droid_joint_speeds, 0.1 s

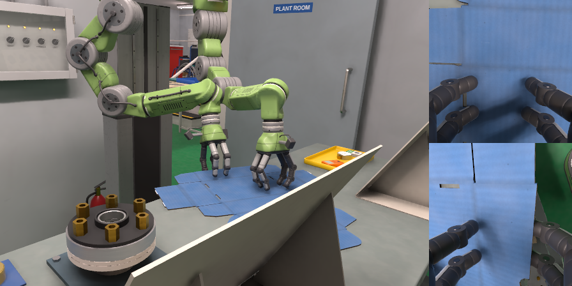R joints -36 -44 64 84 124 113 19, 391 -68 893, 34 -14 -93, -86 36 -37, 46, tips 18 -30 147, 18 32 146, -18 32 146, -18 -30 146. L joints -24 9 47 46 144 111 -125, 573 -21 901, 17 -7 -98, -39 -92 0, 50, tips 18 33 147, 18 -32 146, -18 -32 146, -18 32 146. Torso joints 766. Base. Camera 1057 -809 1269, -65 71 -27, 73 68 5

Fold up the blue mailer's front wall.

[0.26, 0.02, 0.41, -0.13, -0.02, 0.51, -0.61, 0.65, 0.000, 0.000, 0.000, 0.000, 0.000, 0.000, 0.000, 0.000, 0.000, 0.000, 0.000, 0.000, -0.01, 0.00, 0.00, 0.00, 0.00, 0.01, 0.01, 0.60, 0.000, 0.000, 0.000, 0.000, 0.000, 0.000, 0.000, 0.000, 0.000, 0.000, 0.010, 0.001, 0.000, 0.000, 0.000, 0.00]
